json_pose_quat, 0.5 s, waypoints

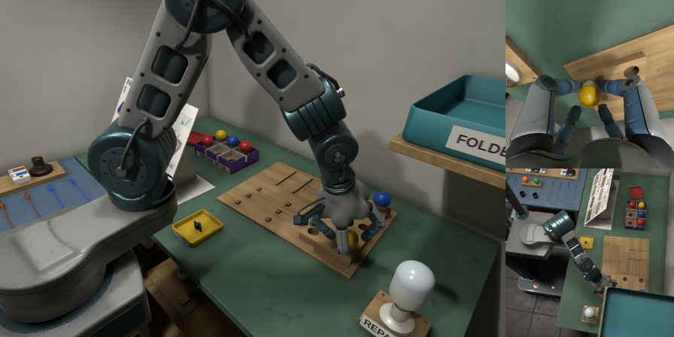R 549 -237 76, 35 -12 -93, 85 46 26, 52, tips 0 -36 157, 35 0 158, 0 36 157, -35 0 157. Base. Camera 40 -422 533, 63 59 -51, 70 -72 3
{"arm": {"position": [0.549, -0.237, 0.076], "rotation": [0.182, 0.519, 0.834, 0.043], "gripper": 0.052, "thumb": [0.000, -0.036, 0.157], "index": [0.035, 0.000, 0.158], "middle": [0.000, 0.036, 0.157], "ring": [-0.035, 0.000, 0.157]}, "base": [0.000, 0.000, 0.000]}

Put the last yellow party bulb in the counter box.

{"arm": {"position": [0.549, -0.237, 0.072], "rotation": [0.183, 0.519, 0.834, 0.043], "gripper": 0.045, "thumb": [0.000, -0.032, 0.157], "index": [0.030, 0.000, 0.158], "middle": [0.000, 0.032, 0.157], "ring": [-0.031, 0.000, 0.157]}}
